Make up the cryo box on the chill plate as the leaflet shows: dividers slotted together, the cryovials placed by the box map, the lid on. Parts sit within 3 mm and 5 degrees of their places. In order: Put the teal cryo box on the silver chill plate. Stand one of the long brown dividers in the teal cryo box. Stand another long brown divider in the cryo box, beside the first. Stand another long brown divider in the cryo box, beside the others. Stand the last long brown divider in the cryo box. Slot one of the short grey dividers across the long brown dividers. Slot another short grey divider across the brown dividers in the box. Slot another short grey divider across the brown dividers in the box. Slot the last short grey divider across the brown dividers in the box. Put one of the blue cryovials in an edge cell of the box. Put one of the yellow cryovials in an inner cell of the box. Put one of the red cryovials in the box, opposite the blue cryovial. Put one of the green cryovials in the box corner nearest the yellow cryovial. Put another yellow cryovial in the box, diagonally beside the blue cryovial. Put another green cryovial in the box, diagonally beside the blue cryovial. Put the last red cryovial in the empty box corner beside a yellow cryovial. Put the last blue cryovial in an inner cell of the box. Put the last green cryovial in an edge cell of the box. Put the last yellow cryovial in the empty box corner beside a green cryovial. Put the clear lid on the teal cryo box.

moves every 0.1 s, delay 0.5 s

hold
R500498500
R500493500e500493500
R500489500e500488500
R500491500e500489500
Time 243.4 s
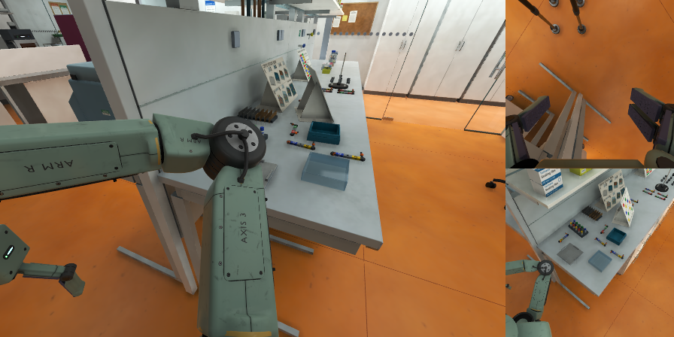C535 R415589282500600500407500464120e491547327

R500497500
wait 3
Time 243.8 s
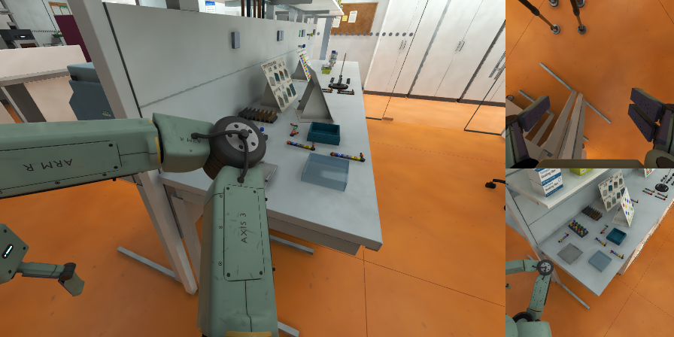C535 R415588282500600500407500464120e491546326

hold
B500499500
B501496501
B501493502
B501490502
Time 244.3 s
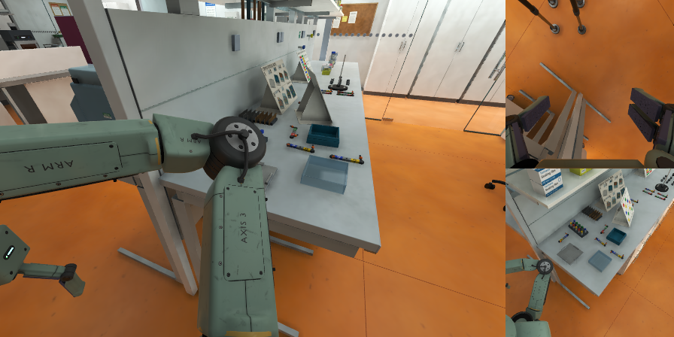C535 R415589282500600500407500464120e491547326

B502488503
B502485503
B503482504
B503479505
B504477505
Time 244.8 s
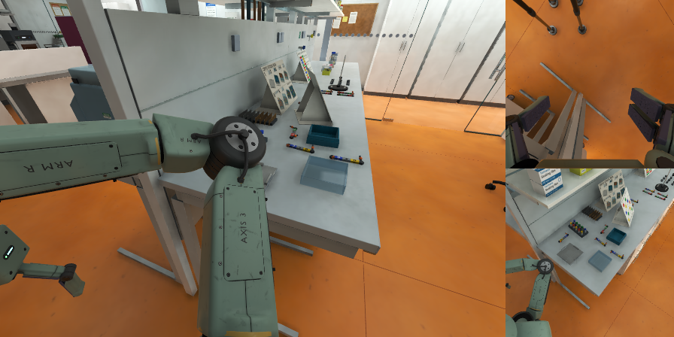C535 R415589282500600500407500464120e492546327

B504475506
B504472507
B504469507
B505467507
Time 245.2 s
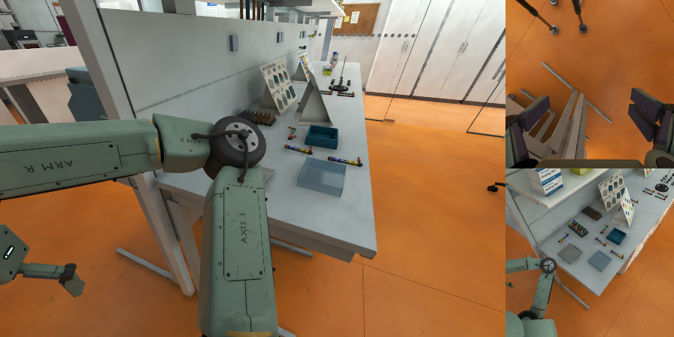C535 R415589282500600500407500464120e492546327

B505466507
B506464508
B506462509
B506460510
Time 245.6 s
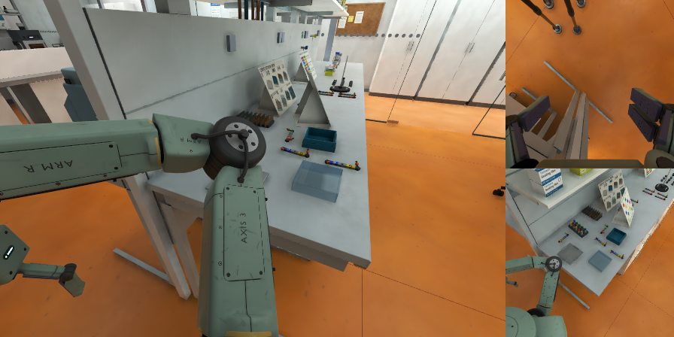C535 R415589282500600500407500464120e493546327

B506459509
B507458509
B507457510
B507456510
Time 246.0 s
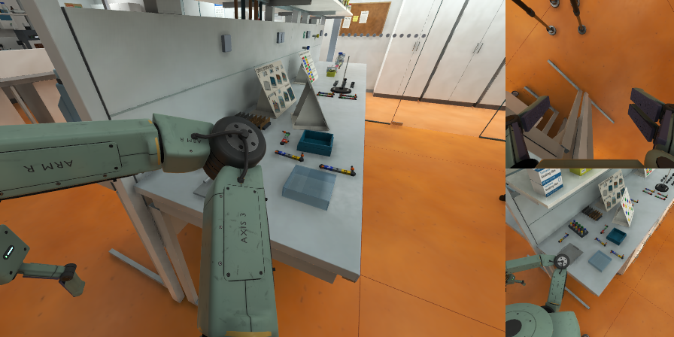C535 R415589282500600500407500464120e493547328

B507454510
B507454510
B507454511
B507454511
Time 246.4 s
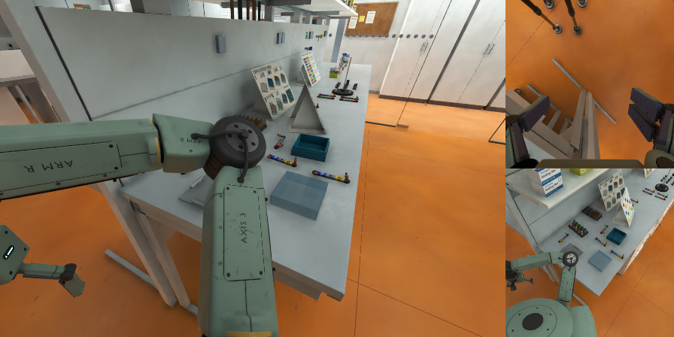C535 R415589282500600500407500464120e493546327

B507454511
B507454510
B507454510
B507455510
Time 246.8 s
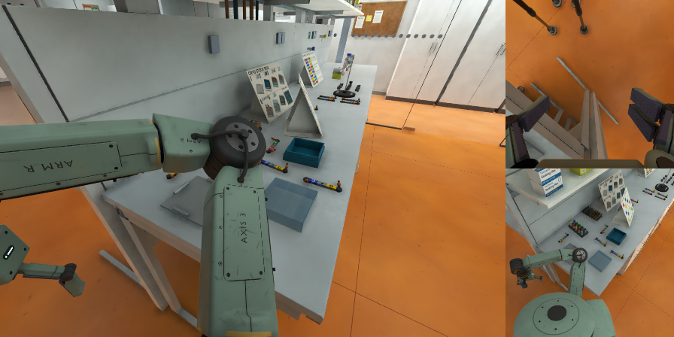C535 R415589282500600500407500464120e493546328

B507456510
B507456511
B507457510
B506459509
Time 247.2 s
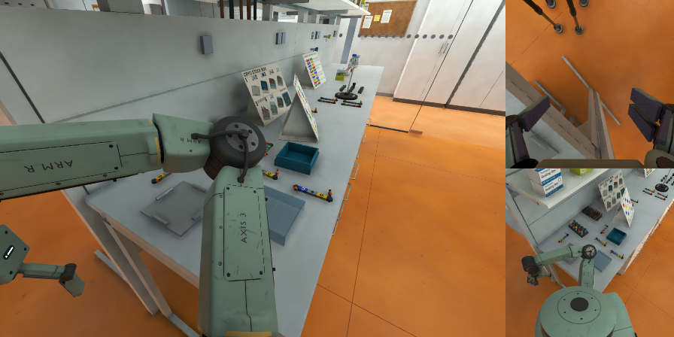C535 R415589282500600500407500464120e493546328

B506461509
B506462509
B506464508
B505465508
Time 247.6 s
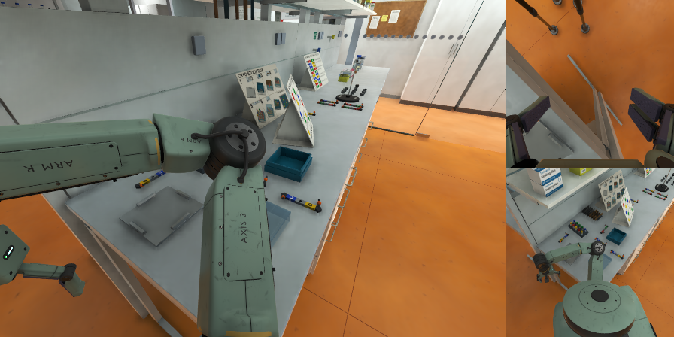C535 R415589282500600500407500464120e493546327

B505468507
B504470507
B504473506
B504475506
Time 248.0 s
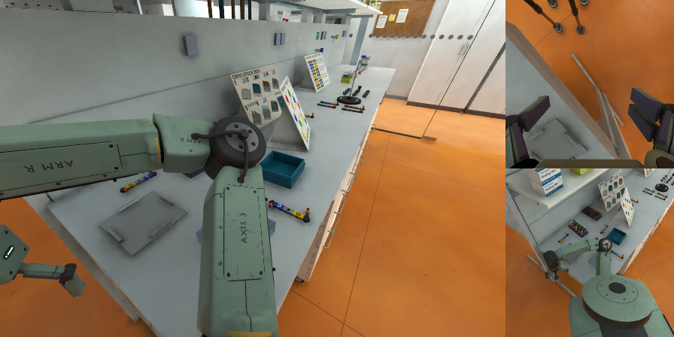C535 R415589282500600500407500464120e493546327

B504477505
B503479505
B502482504
B502485503
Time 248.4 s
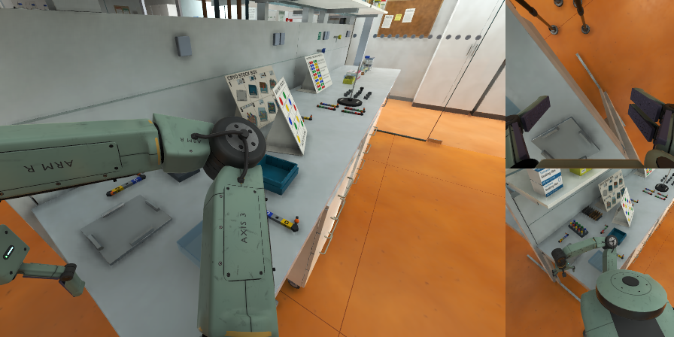C535 R415589282500600500407500464120e492546327

B502488503
B502491502
B501494501
B500496501
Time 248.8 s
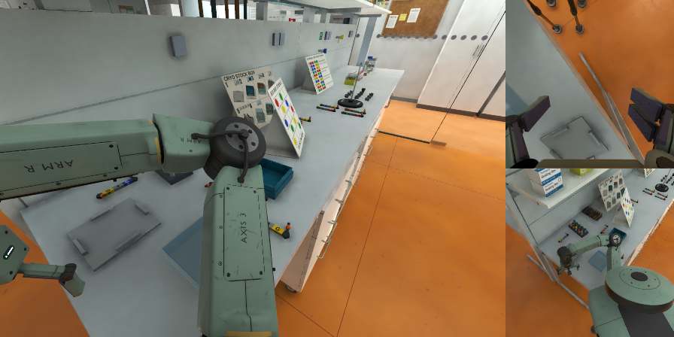C535 R415589282500600500407500464120e492546327

B501497502
B504495504
B508489509
B512482514
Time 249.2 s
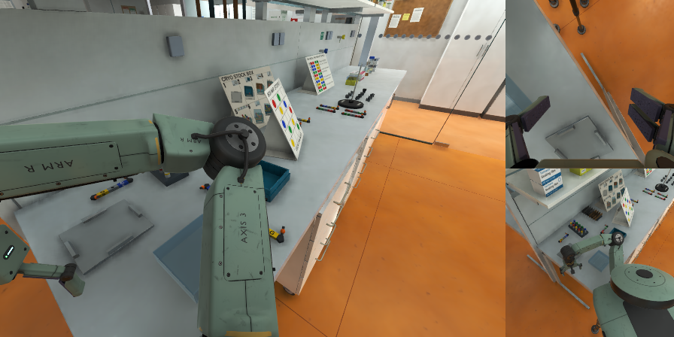C535 R415589282500600500407500464120e491546326

B516475519
B520470523
B523467526
B525464529
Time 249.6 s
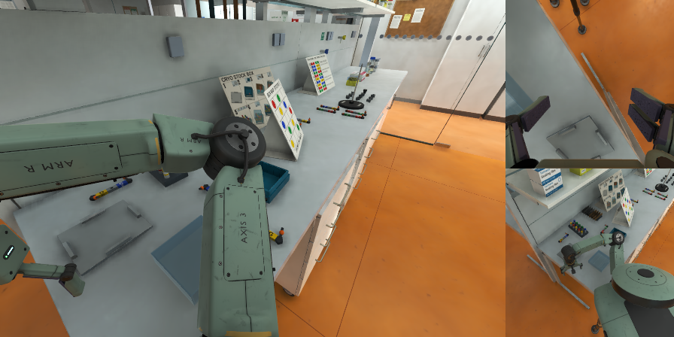C535 R415589282500600500407500464120e491547327

B527461532
B528459533
B528459533
B528460532
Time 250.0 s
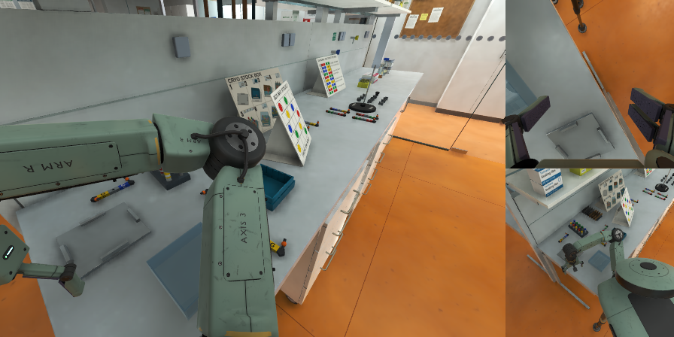C535 R415589282500600500407500464120e491546328

B526463530
B525465529
B522469525
B518473522
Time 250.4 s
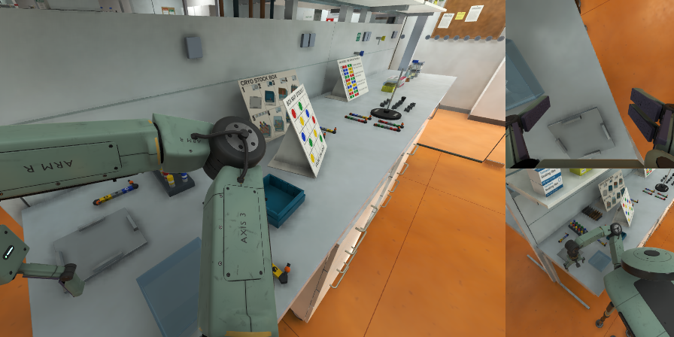C535 R415589282500600500407500464120e491546328

B515477518
B511483513
B507490508
hold
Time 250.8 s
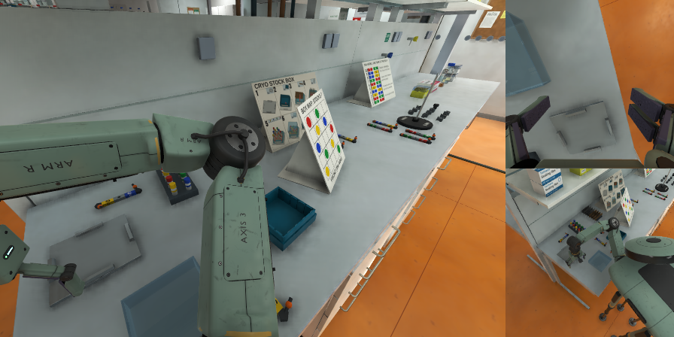C535 R415589282500600500407500464120e491546328

hold
hold
hold
hold
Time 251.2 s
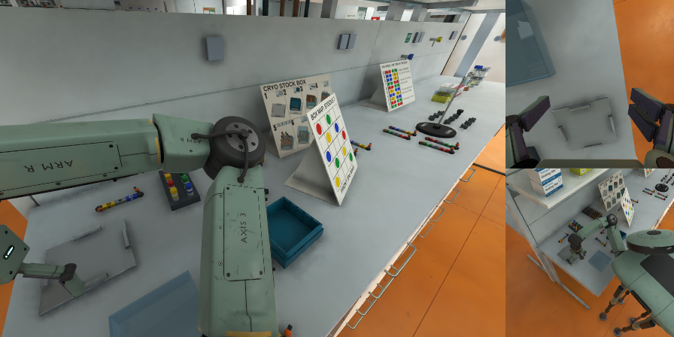C535 R415589282500600500407500464120e491546326

R507496503500506500460
R514492506500512500460
R520493509500516500460
R522496510500519500460
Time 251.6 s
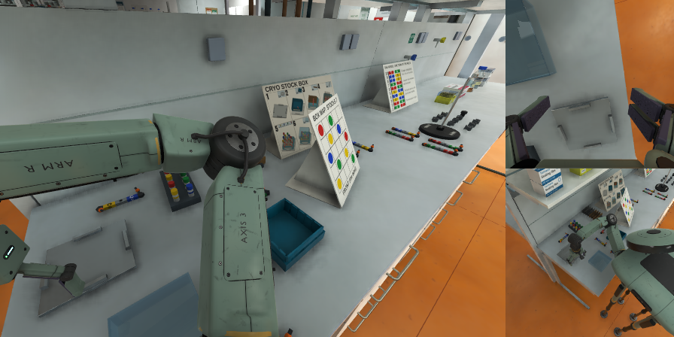C535 R415589282500600500407500464120e491546326

R522499510500520500460
R522499510500519500460
R523500510500519499460
R523500510500519499460
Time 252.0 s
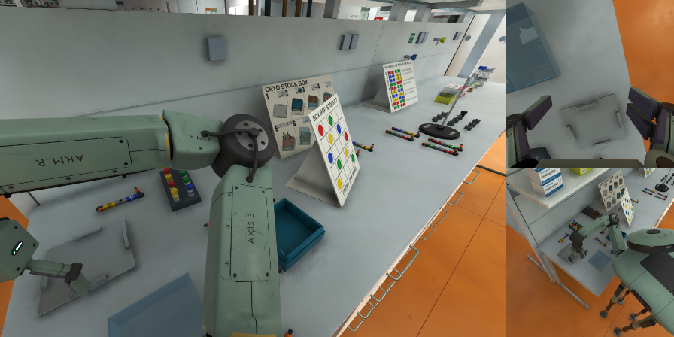C535 R420586284500600500402500479109e498545326

R522500510500519500460
R523500510500519500465
R523500510500519500500
R522500510500520499500
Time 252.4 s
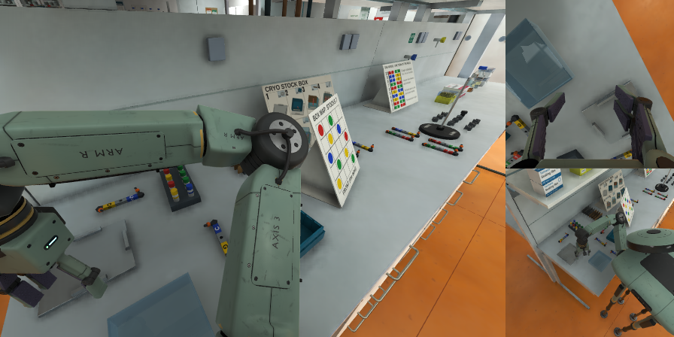C535 R430586289500600500400500508073e511544323

R522500511499520499500
R523499511500520500500e529497483
R523500510500519500500e529498482
R522500509500519499500e526498482
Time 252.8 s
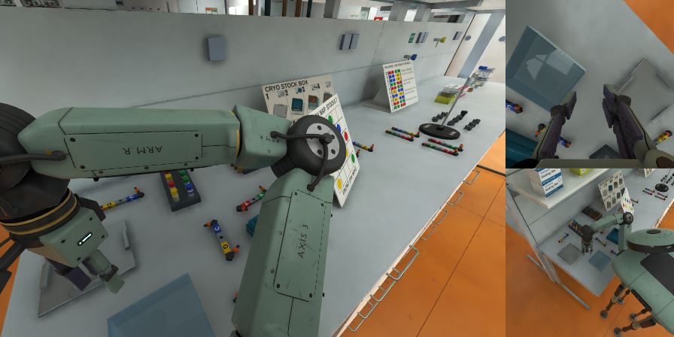C535 R440586293499600500407499536036e524543319

R522500510500519499500e525500483
R522500511500519500500e524500482
R523500511500520500500
R523500510500519500500
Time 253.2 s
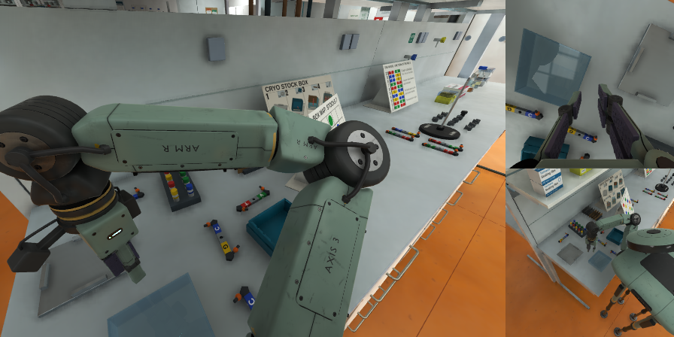C535 R449586298499600500421499562028e537543312

R523500510500519499500
R523500510500520499500
R523500510500520500500
R523500510500519500500
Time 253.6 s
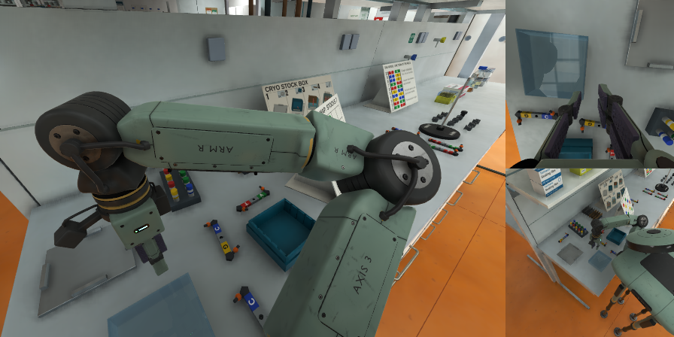C535 R459586302500600500442500582028e548543304

R522500510500519500500
R522500510500519499500e514506484
R522500510500519499500e513513491
R522500511500519500500e513510488
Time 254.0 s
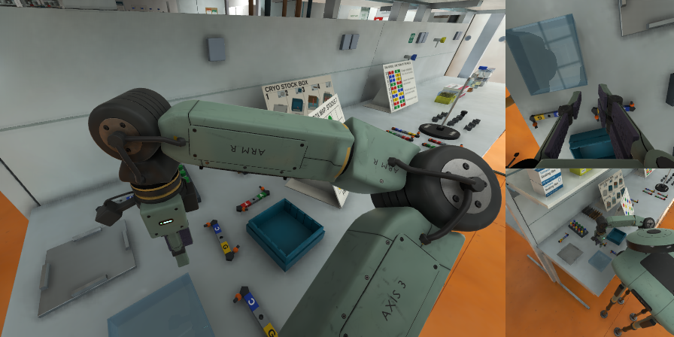C535 R469586306500600500468500595028e557544295

R523500511500520500500e513504482
R523500510500519499500
R523500510500519499500
R522500510501519500500
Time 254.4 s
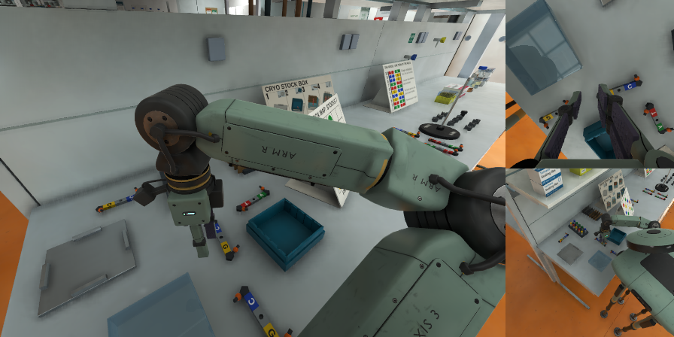C535 R479586310500600500496500600028e563547288

R522500510501520500500
R522500510500519499500
R522501510500519499500
R522502510500519500500
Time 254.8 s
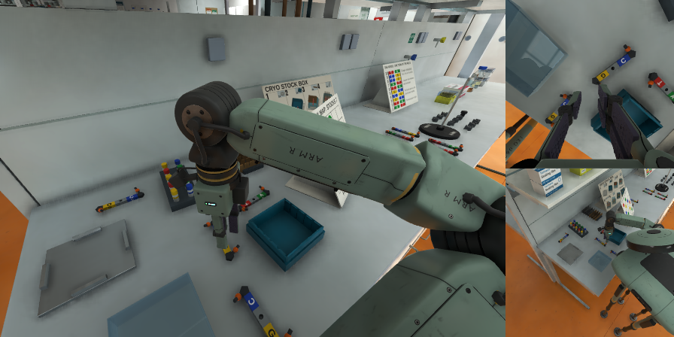C535 R489586315500600499525501597028e569548280

R523504510500520500500
R521506510500519500500
R518510508500517499500
R513513505501514499500
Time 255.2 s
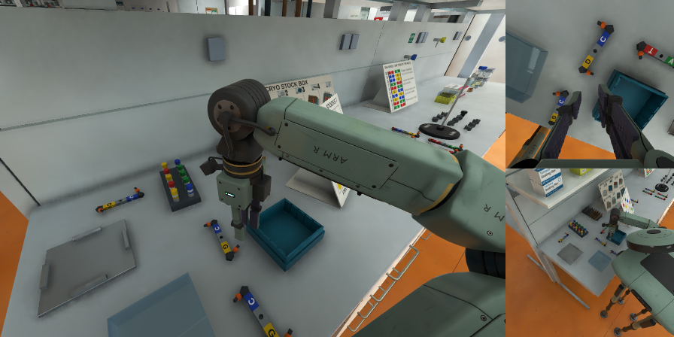C535 R498586319500600500552500585028e572548272

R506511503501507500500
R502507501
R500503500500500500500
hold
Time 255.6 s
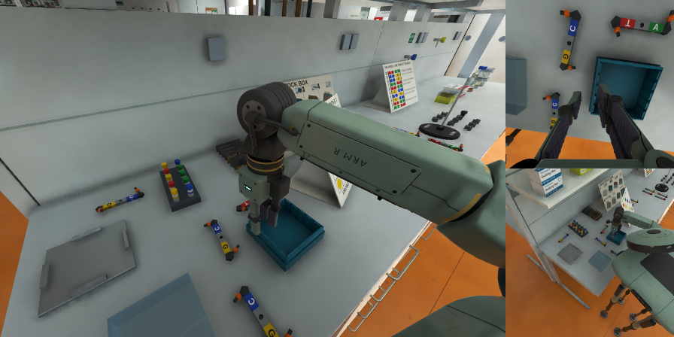C535 R507589323500600499574501567028e574548266

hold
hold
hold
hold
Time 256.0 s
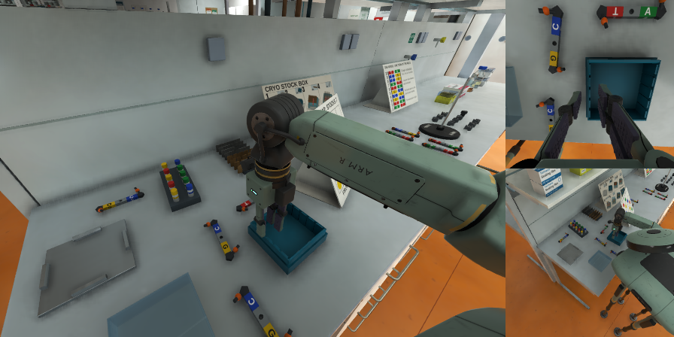C535 R509592324500600500578500562028e574549264

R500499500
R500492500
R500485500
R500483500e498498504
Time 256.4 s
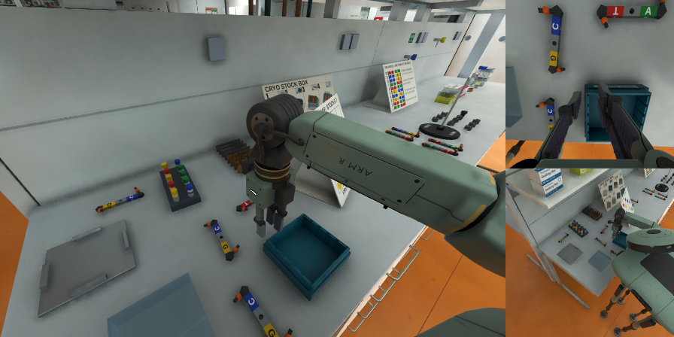C535 R509592324500600500578500563028e574549264

R500485500e499500505
R500492500
R500497500
hold
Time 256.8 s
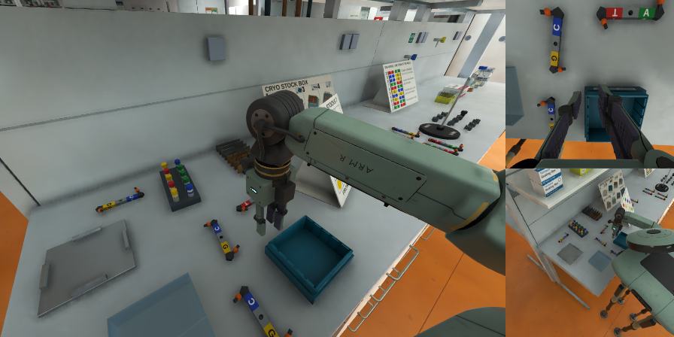C535 R509589324500600500578500563028e574547264

hold
hold
Re501508506
Re503514510
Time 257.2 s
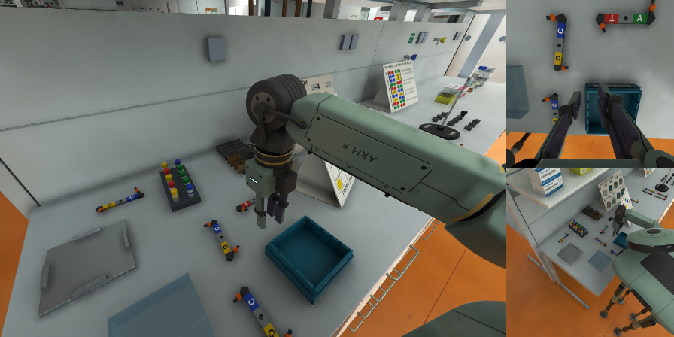C535 R509585324500600500578500563028e574547265

hold
hold
hold
B498501500
B487501499
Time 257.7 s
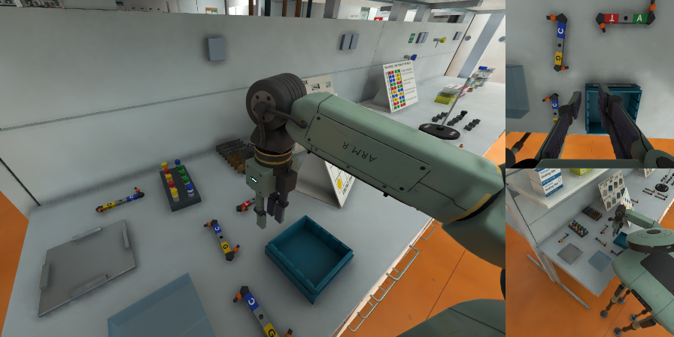C535 R509585324500600500578500563028e574550267

B472502498
B460502498
B459502498
B467501498
B484501499
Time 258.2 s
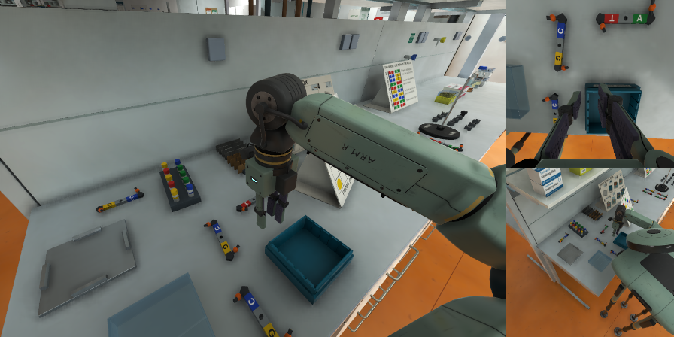C535 R509585324500600500578500563028e575551266

hold
hold
hold
hold
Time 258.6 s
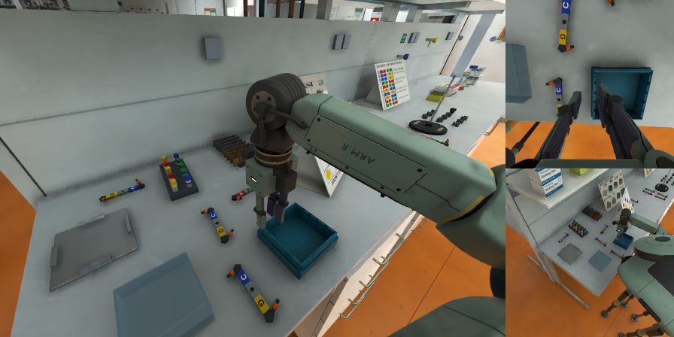C535 R509585324500600500578500563028e575551267

hold
hold
R508504502
R515509504
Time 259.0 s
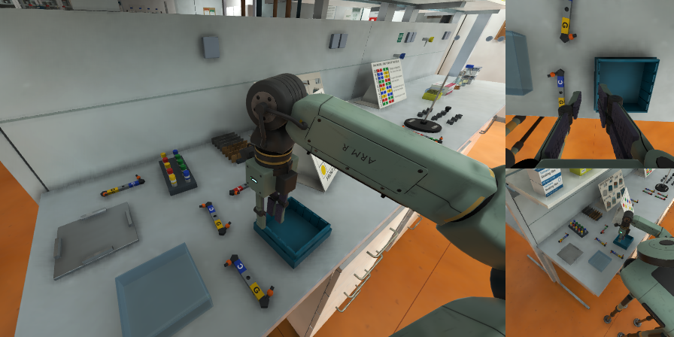C535 R509585324500600500578500563028e575551268

R513514504
R506516502
R502513501
R500508500
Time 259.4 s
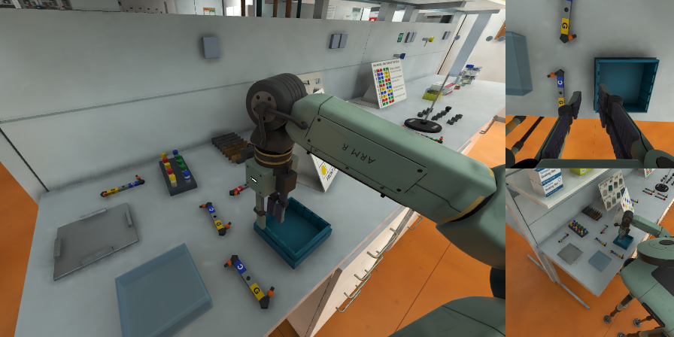C535 R509585324500600500578500563028e575551267

hold
hold
hold
R501512501e501501497
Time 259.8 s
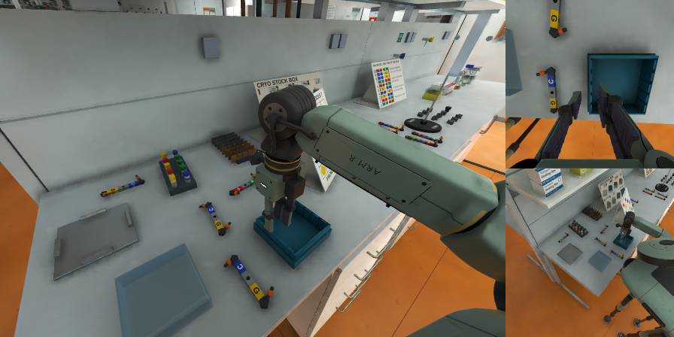C535 R514591325500600500578500562028e577556266

R501524501e501495490
R501525500e501496491
R500520499e501501496
R500510500
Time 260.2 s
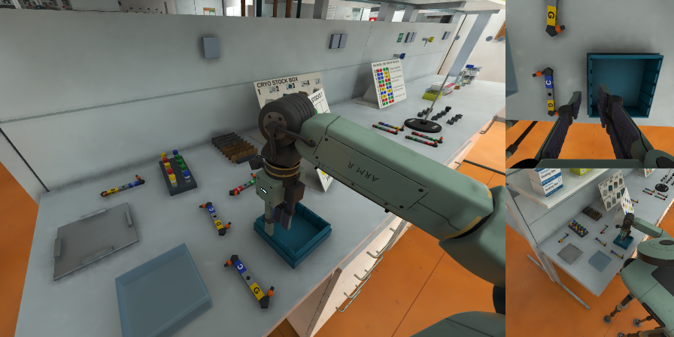C535 R513592325500600500578500563028e577556266

R500504500
R500500500
R500500500500499500472
hold
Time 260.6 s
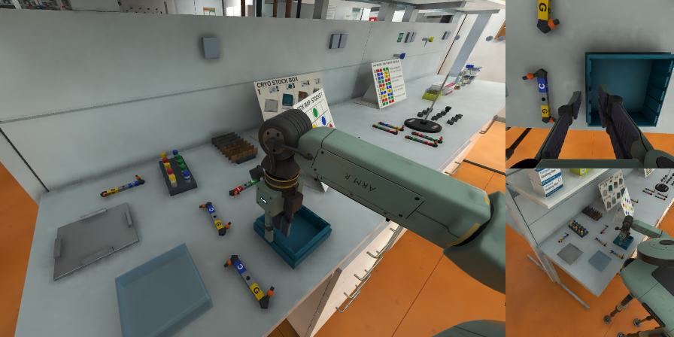C535 R514601325500600500578500563028e577556263

hold
hold
hold
hold
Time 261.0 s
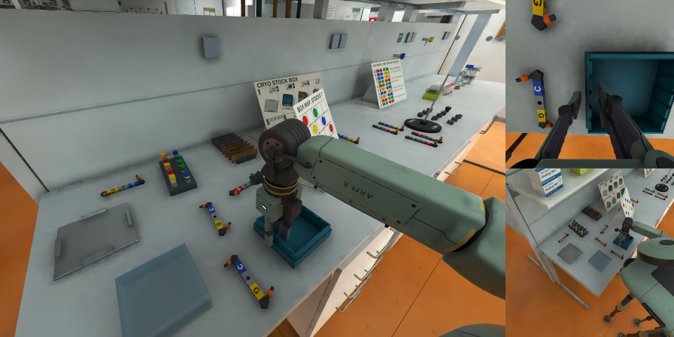C535 R514603325500600500578500563028e578556263

hold
hold
hold
hold
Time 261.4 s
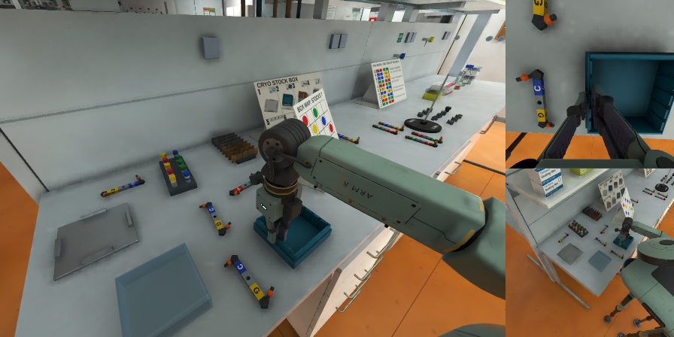C535 R514603325500600500577500563007e578556263

R500490500
R500478500
R500467500
R500461500
